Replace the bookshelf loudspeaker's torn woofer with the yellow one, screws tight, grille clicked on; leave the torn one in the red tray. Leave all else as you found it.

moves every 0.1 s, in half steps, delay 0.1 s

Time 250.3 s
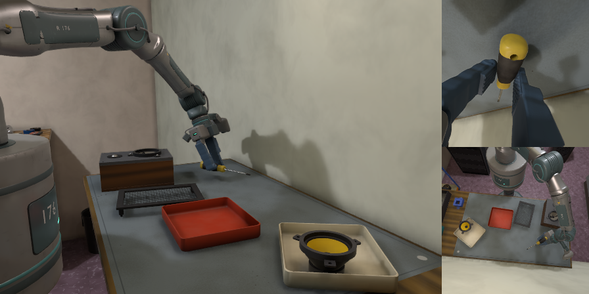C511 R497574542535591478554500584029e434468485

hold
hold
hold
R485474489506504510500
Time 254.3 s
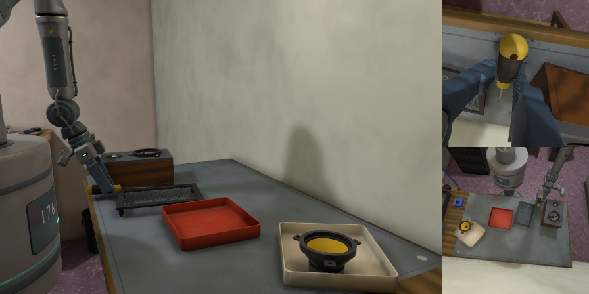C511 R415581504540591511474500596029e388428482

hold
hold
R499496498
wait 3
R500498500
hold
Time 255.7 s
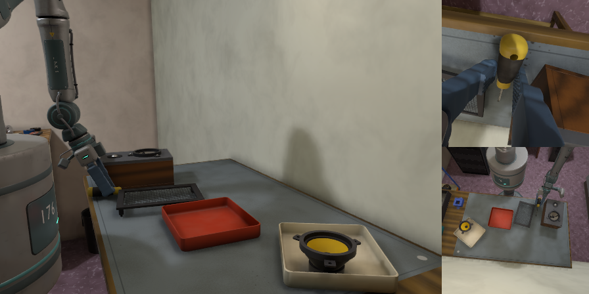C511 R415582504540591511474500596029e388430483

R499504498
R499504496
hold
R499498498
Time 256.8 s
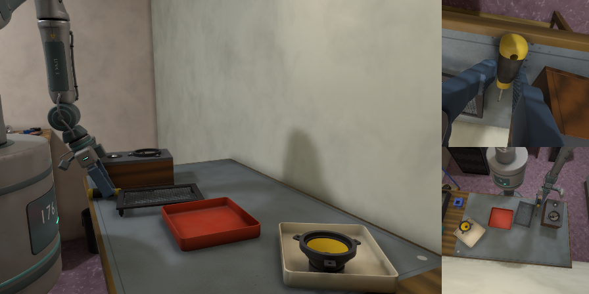C511 R415583504540591511474500597029e388431483

hold
hold
hold
hold
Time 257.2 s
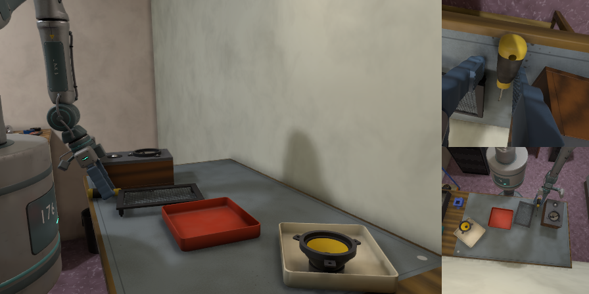C511 R415583504541591511474500597047e388431484

hold
R499496498
R499494498
R498490501
R496480501
R496466501
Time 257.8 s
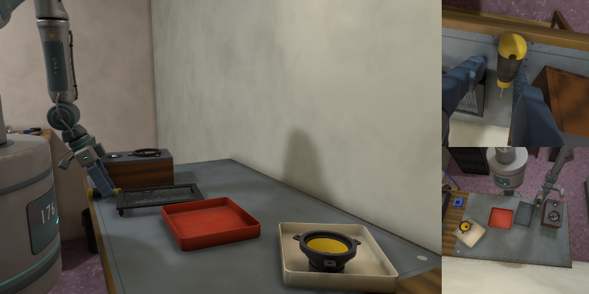C511 R415582504541591511474500597047e388430483

R498456501
R498454501
R498462501
R497480499
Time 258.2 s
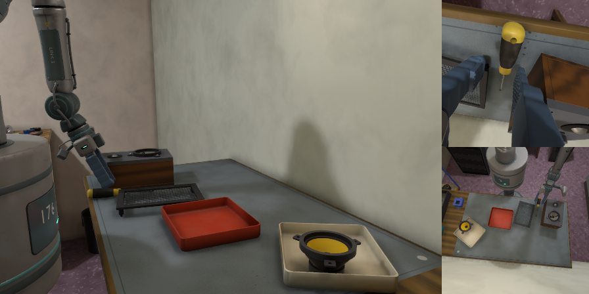C511 R415575505541591511474500596047e387423478

hold
hold
R499498498
R497490497501500497503
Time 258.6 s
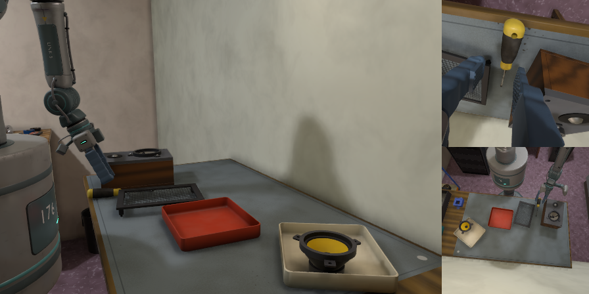C511 R415572505541591511474500596047e387421477

R490474496503500492500
R478460494507498484500
R467458492507498474500
R461468490508500467500
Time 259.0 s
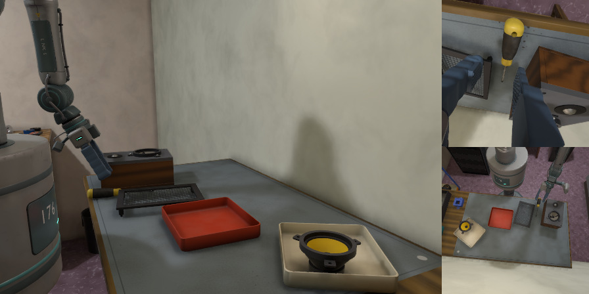C511 R412567505546588513473499596050e383418475

R464486491509500468500
R473498491506500476500
R485500495504500488500
hold
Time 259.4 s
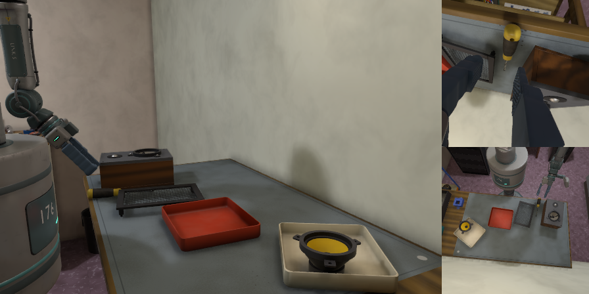C511 R405564503563575518473500596050e367422475

hold
hold
hold
hold
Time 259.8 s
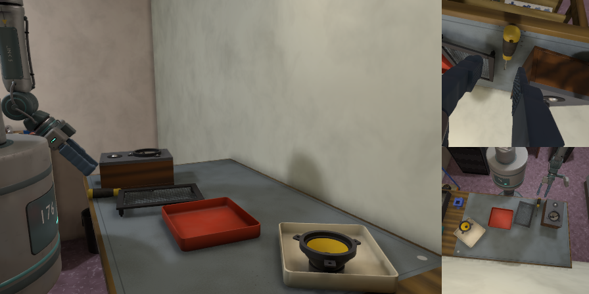C511 R404564503565574519473499596050e366423475

hold
R501498497
R501500497
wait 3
R504502499503500486500
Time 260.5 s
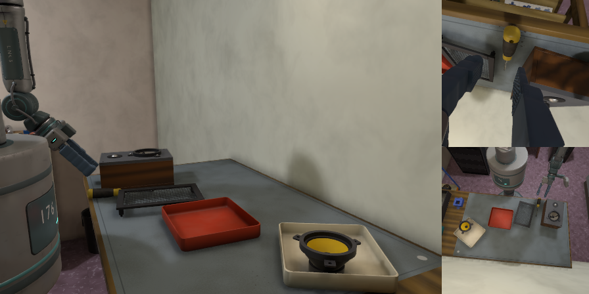C511 R405564503565574518473499596050e366423476

R506506500506500472500
R505510502510498460500
R507510502514498454500
R508512499516498448500
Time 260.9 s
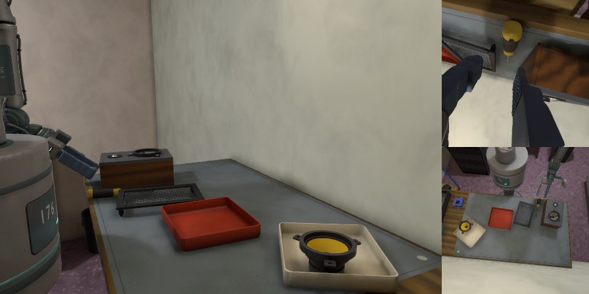C511 R406566504577560521473500596050e358433480

R508514499516496444500
R508516499514496449500
R506518500513498456500
R506522498511500468500
